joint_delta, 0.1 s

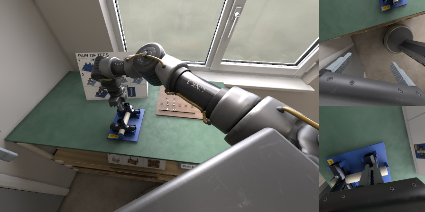R joints 90 -11 -122 44 -67 22 -86, 626 -28 76, 0 0 -100, 83 -57 0, 10. L joints 136 42 -119 127 -73 29 -70, 420 291 334, 0 0 -100, -87 -50 0, 110. Torso joints 762. Base. Camera 120 -32 652, 57 -27 -77, -43 -90 0

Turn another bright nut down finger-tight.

R480499553458456462676505 B500500500
